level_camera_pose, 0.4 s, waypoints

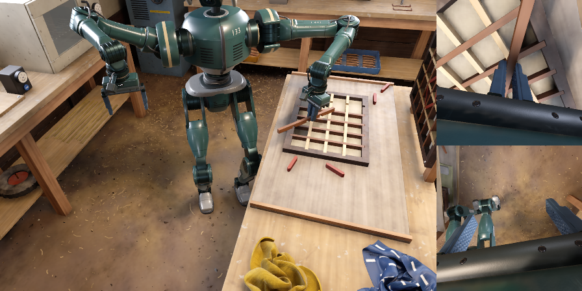R -345 645 936, 0 100 0, -98 0 -20, 110. L 340 819 1073, -2 100 -2, -48 1 88, 11. Base. Camera 1715, -3 67 75, 100 5 0
R414661484500600500402500480110 L585705518498600498452501588011 B500500500

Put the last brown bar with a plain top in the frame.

L610708547497600500493500600000
